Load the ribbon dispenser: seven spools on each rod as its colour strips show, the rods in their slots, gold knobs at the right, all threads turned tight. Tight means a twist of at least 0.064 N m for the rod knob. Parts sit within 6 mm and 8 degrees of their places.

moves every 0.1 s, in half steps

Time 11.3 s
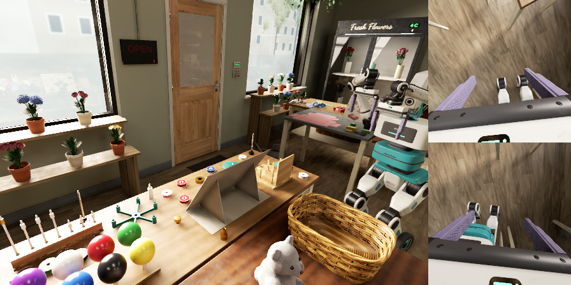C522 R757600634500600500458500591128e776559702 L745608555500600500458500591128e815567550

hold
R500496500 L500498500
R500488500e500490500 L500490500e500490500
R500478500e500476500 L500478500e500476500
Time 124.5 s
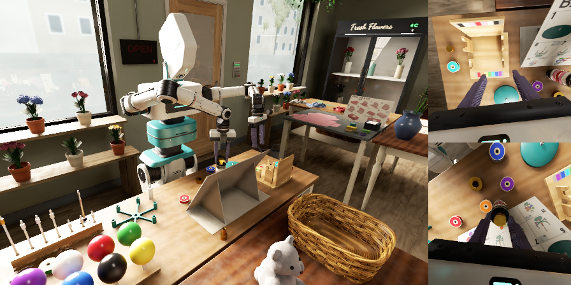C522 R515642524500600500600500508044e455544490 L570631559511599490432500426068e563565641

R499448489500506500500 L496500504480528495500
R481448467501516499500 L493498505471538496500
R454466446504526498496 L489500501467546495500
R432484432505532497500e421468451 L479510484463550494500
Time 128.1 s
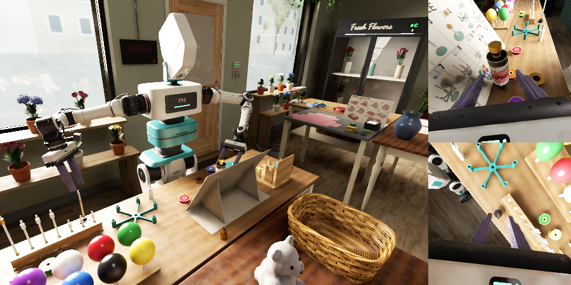C522 R366637450522598499494501400040e325587520 L520655532457552426413500550084e560584647

L484518473
L478528462
L478530459500500497500
L481524464e515506444
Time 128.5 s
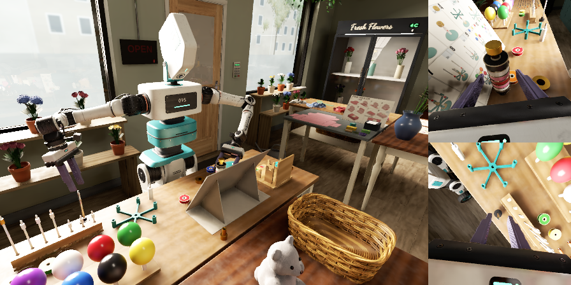C522 R366637450522598499494500400040e325587519 L515660525457552426414500551084e562588637

L486518474500500500463
L492512485
L498506493
L499502499
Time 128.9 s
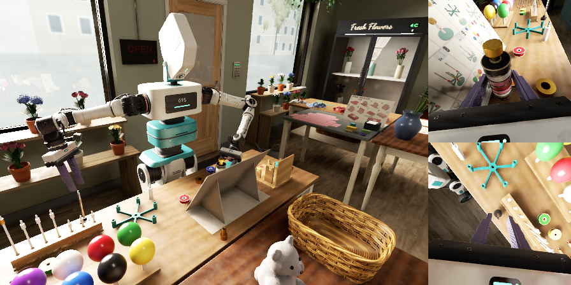C522 R366637450522598499494500400040e325587519 L513663521457552426414500551056e564589632

hold
hold
hold
hold
L509476505504500496500
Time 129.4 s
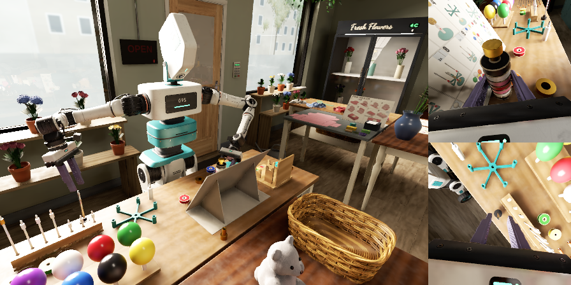C522 R366637450522598499494500400040e325587519 L513662521457553427414500551055e564589631

L520456510509500490500
L535458512513500485500e516394476
L541470517516500485500e505402480
L545476521517500483500e497406479
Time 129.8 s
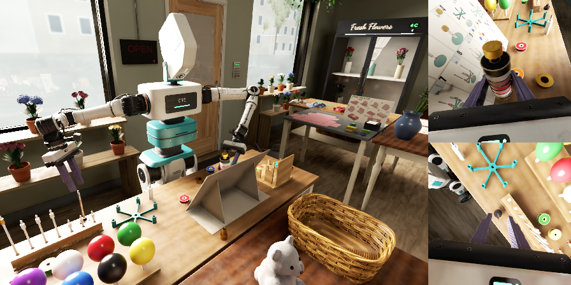C522 R366637450522598499494500400040e325587519 L521654525463564432414504551055e566569627

L547478523517500481500e492424491
L563474529524500473500e488442513
L583466542532500467500e487458539
L598462550537500461500e488478538
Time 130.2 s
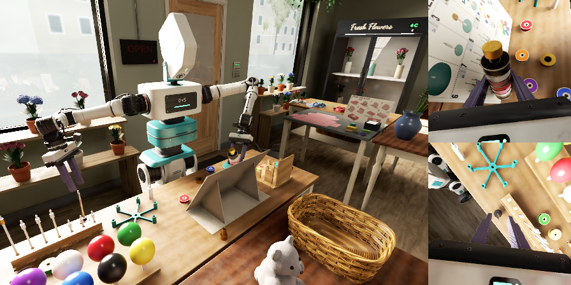C522 R366637450522598499494501400040e325587519 L536648533479582447416512553055e564555630

L602464551539500457500e493488523
L606476544539500457500e500496497
L610490536539498457500e505500470
L614498532539500457500e509506454
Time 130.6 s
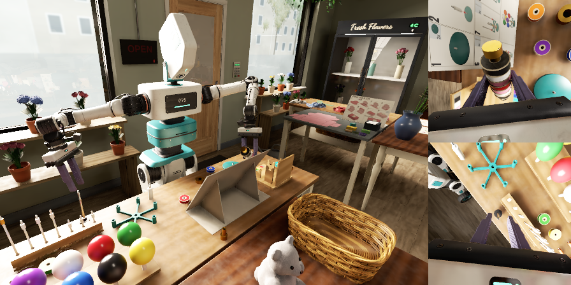C522 R366637450522598499494500400040e325587520 L559645542509596474422523558055e564554630

L615498530539500457500e510512447
L614498529540500458500e511518446
L614496529539500457500e506508439
L612500528539500457500e503508436
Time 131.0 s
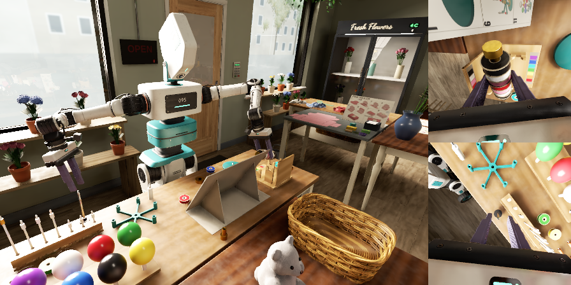C522 R366637450522598499494500400040e325587519 L584644548539592501430529565055e566556619

L608506526537500458500e502516435
L581522521528500469500e503528449
L543536512515500484500e504540471
L514530505505500494500e504532490
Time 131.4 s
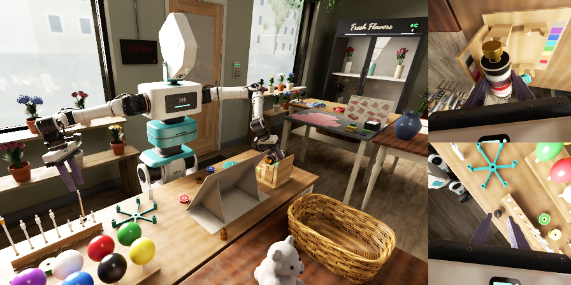C522 R366637450522598499494500400040e325587519 L599650552555582517435530570055e566562608

L501514501
L499500499501502499500
L500498500
hold
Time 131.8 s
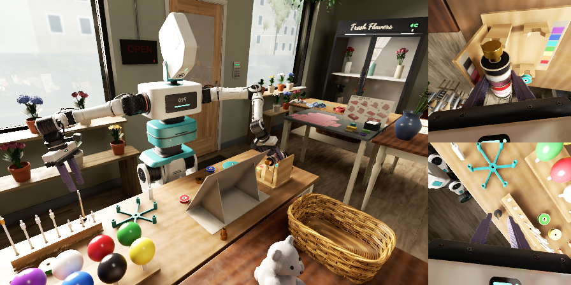C522 R366637450522598499494501400040e325586520 L599651552556581517436530571055e566563608

hold
R500504500 L500502500
R500522503 L505512494
R502544504499500499500 L512526489
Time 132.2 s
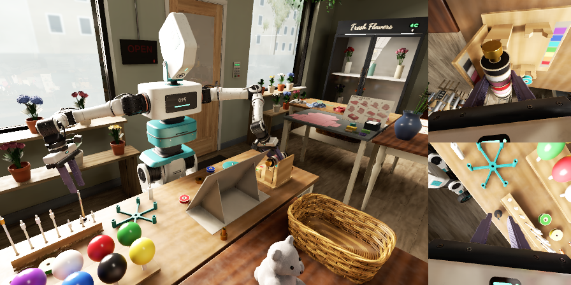C522 R366640451522598499494500400040e325587520 L600653551556581517436530571055e566564607

R502562504e501514511 L509532490
R500570503e501516511 L504532496500500500500
R500560500e500508506 L501530499
R500544500500500500460e500504503 L500528500500500500510
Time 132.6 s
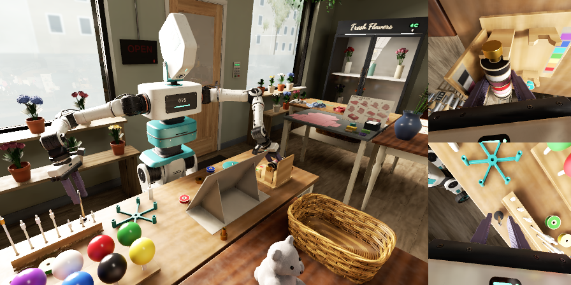C522 R367654451522597499494500400040e325589522 L601660550556581517436529571055e566568604

R500526500e501506501 L500518500500500500508
R500512500
hold
hold
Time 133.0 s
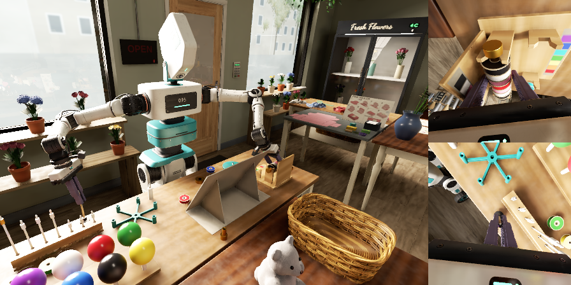C522 R367656451522597499494500400007e325590522 L601662550556581517436529571063e566569603

R500500500
hold
hold
hold
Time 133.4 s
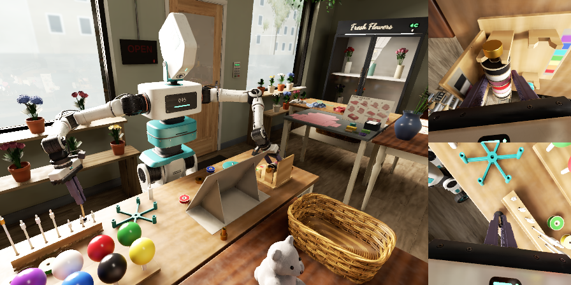C522 R367656451522597499494500400007e325590522 L601662550556581517436529571063e566569603

hold
R503476508500494500500 L486480495499498501500
R511450523500486500500 L467458489496494502500
R526442550500474500500e495496520 L450444487492482503500
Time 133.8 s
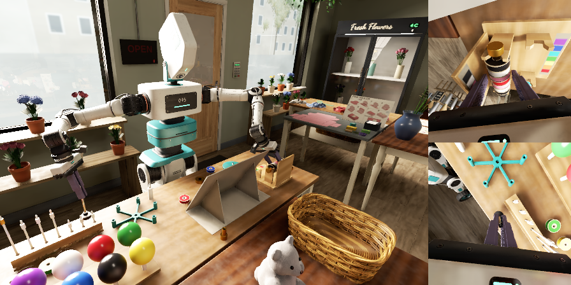C522 R368649455522598500501500400007e325588523 L596656548554582517433530567063e566567604

R543448565500462500500e495500520 L438440488485470508500
R570460554500458500500e500496492 L438450488479460511500
R591472533501462499500e506488454 L444466490475452513500
R604480512501470499500e514484427 L447478490474450514500
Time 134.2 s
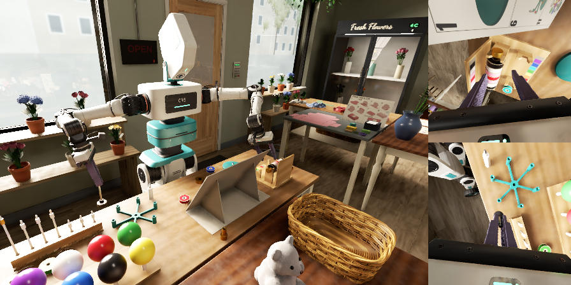C522 R385642465521598506530500405007e325587521 L583646546542589518413533537063e566563604

R608484502501474499500e522476410 L450478490472450513500
R609484498501474499500e530470403 L450478490474450511500e499494516
R609486498499476499500e540468401 L451478489474450514500e501490514
R609486501499478499500 L453476487474450514500
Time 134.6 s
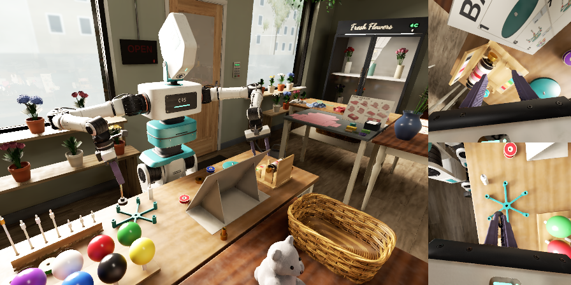C522 R408639464519598510547500412007e331581500 L572641543527596511404528496063e566562608

R608488508500480497500 L451476489474450514500
R607490518500482497500 L451476489472452513500
R605490527499484499500 L451476486472452513500
R604490534500486500500 L454476486474450514500
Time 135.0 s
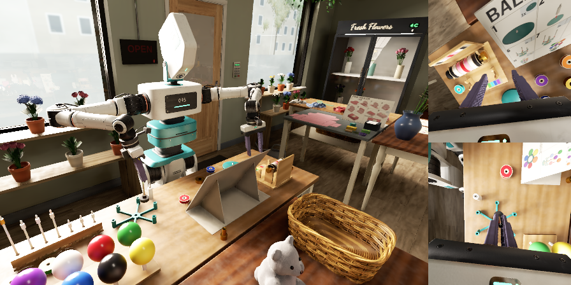C522 R432636469517598512559500419007e345571481 L561635540515599499411513456063e567562614

R604492537501486499500 L457478485475452513500
R602492542500486497500e593460441 L465482488481464510500
R595492550500484497500e595462451 L474486493485474508500
R590494559500482497500e595466459 L487492496
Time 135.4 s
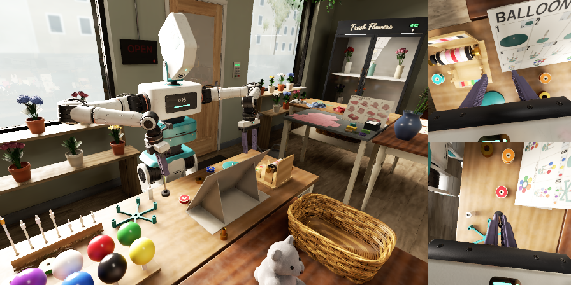C522 R453635479516598515568500427007e365562467 L555631538510599489425500434063e567562618

R586502566501480499500 L497498500499496501500
R583516566501474499500
R581532562501468499500
R585540555500462497500
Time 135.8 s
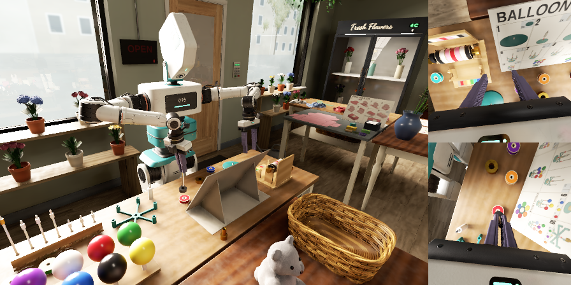C522 R471640493512598518582501443007e389559460 L555631538510599489425500434063e567562618

R588542549500460497500e622510496
R588542546500460497500e622512507
R582542543500462497500e611526513
R561542530500470497500e582530514
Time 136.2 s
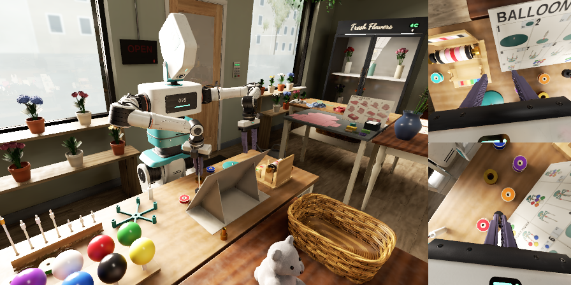C522 R489649503506598521595500470007e416562461 L555631538510599489425500434063e567562618

R536538516500482497500
R514522505
R506506500
hold
hold
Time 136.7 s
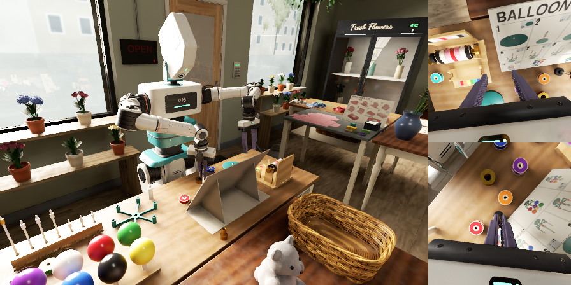C522 R492653505506598521597499475007e422566462 L555631538510599489425500434063e567562619

hold
R499512499
R499522499500500500529
R500516500
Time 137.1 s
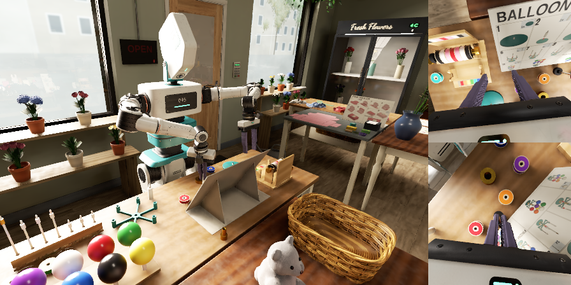C522 R492656504506598521597500475008e422567462 L555631538510599489425500434063e567562619

hold
hold
hold
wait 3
R499476499500500500536
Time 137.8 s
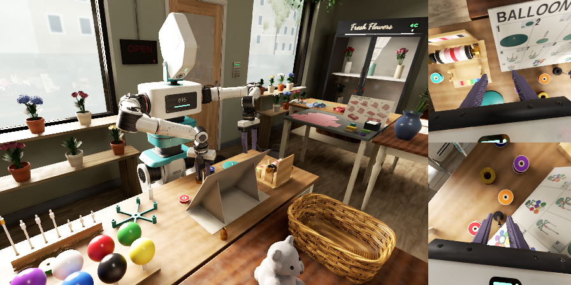C522 R492656504506598521597499475036e422567462 L555631538510599489425500434063e567562619

R498454493501504499500
R494452468508518494500
R484468446516532491500
R470500449520542486500
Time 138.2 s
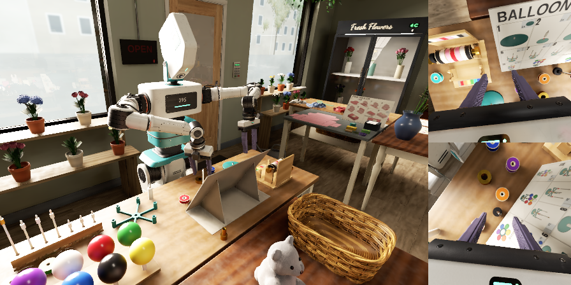C522 R491647498513596526592497462072e412565460 L555631538510599489425500434063e567562619

R457534467522548485500
R448554486522548485500
R445562499523548483500
R441566506523548483500
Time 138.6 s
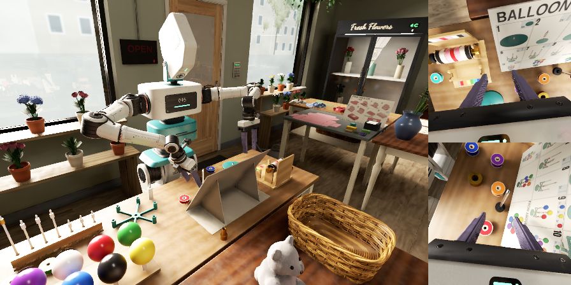C522 R480658494536588532572496431072e386574460 L555631538510599489425500434063e567562619

R442562505520544486500
R458550502515532489500
R473536500509520492500
R487520499505510497500
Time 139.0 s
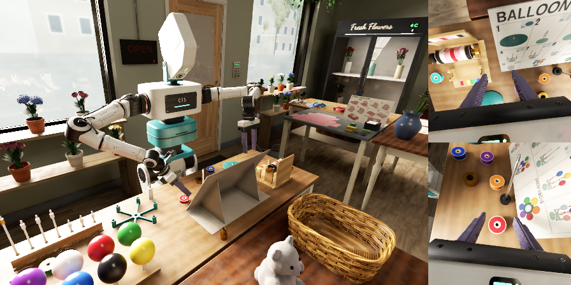C522 R471669494552580531552500415072e370580465 L555631538510599489425500434063e567562619

hold
hold
hold
R501524501e517502493
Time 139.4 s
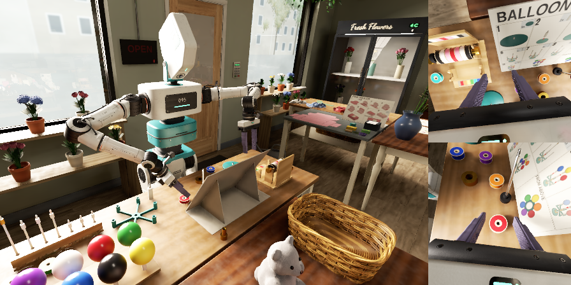C522 R470670494552580531551500414072e369580465 L555631538510599489425500434063e567562619

R501546501 Le499492501
R503548500
R500542500499502501475
R500528500
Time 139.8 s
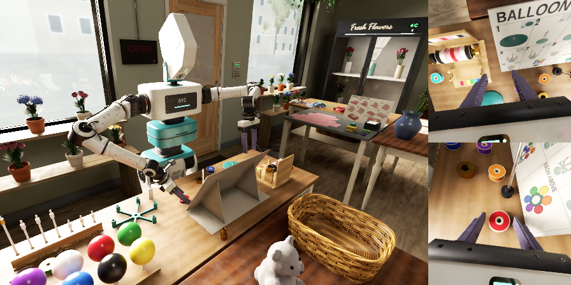C522 R470680494552580530550500414072e374583464 L555631538510599489425500434063e566561619

R500512500
R500504500
hold
hold
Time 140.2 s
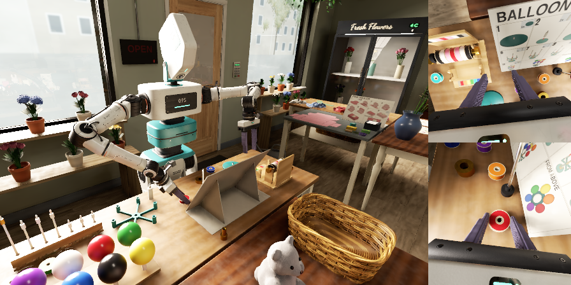C522 R471681494552580530550500413055e375584464 L555631538510599489425500434063e566561619

hold
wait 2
R501472501500498500500
R506440502
R516414506500494500500
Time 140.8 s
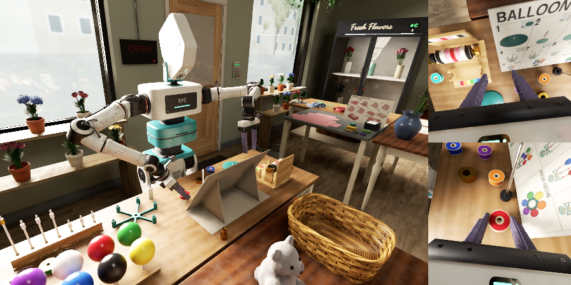C522 R471672495551580530551500414055e373582464 L555631538510599489425500434063e566561619

R522402511501490499500
R528394514501488499500
R528394514500488500500e514462494
R528394514500488500500
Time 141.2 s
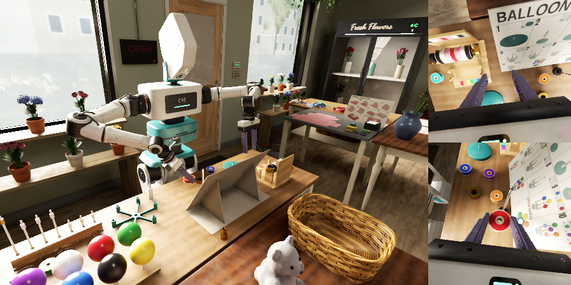C522 R477649497549580534558499419055e372574463 L555631538510599489425500434063e566561619

R532400515501490499500
R548424521503488500500
R565454526503488500500
R564486525501490499500
